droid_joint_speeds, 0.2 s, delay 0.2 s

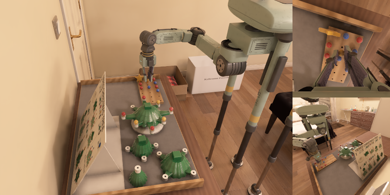R joints 87 91 -79 116 96 -99 -76, 605 -214 74, 0 0 -100, -97 -26 0, 17. Torso joints 604. Base. Camera 798 901 756, -13 -80 -59, -99 16 0

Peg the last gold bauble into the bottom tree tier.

[-0.50, 0.30, -0.04, -0.07, 0.24, 0.16, -0.05, 0.90, 0.001, 0.000, 0.000, 0.00]
